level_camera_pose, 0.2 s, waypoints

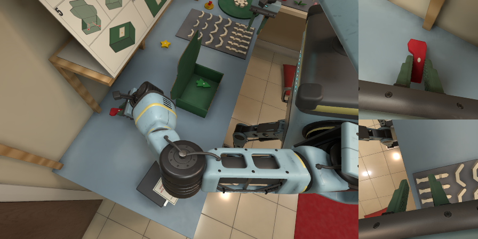R 370 533 707, -8 98 -19, -92 -1 39, 36. L -214 661 338, -67 74 7, 12 1 99, 20. Base. Camera 726, 4 91 41, 100 -5 0
R593633427492598481408499539036 L446665334433574507512501599020 B500500500

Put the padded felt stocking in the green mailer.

L450663326437577509520505598016
